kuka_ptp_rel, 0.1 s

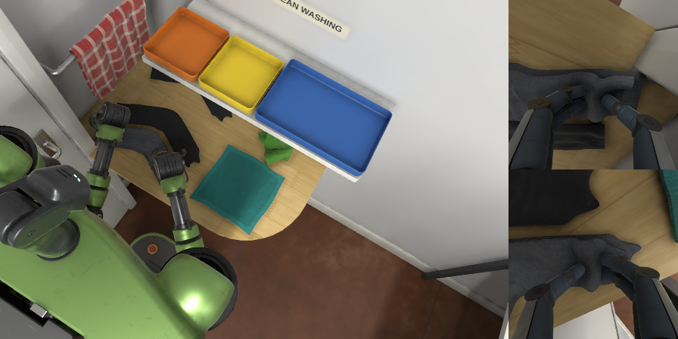R joints -48 4 109 10 -74 165, 377 134 21, 0 0 -100, -45 -89 0, 23, tips 0 -21 145, 12 19 147, -12 20 146. L joints 16 -6 120 -42 -105 -100, 393 386 21, 10 3 -99, -31 95 0, 23, tips 0 21 145, 12 -19 146, -12 -20 146. Torso joints 579. Base. Camera 67 -257 1284, 36 9 -93, 50 -86 11

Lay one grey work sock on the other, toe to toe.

R: PTP_REL {A1 0.04, A2 -0.18, A3 0.19, A4 0.02, A5 -0.02, A6 -0.03}
R: GRIP(31.5)
R: SET_thumb({thumb_x 0.0, thumb_y -1.3, thumb_z 0.0})
R: SET_middle({middle_x 0.0, middle_y 1.0, middle_z -0.3})
L: PTP_REL {A1 0.25, A2 -0.01, A3 -0.04, A4 0.06, A5 0.19, A6 -0.14}
L: GRIP(34.7)
L: SET_index({index_x 0.0, index_y -2.0, index_z -0.4})
L: SET_middle({middle_x 0.0, middle_y -1.0, middle_z -0.3})
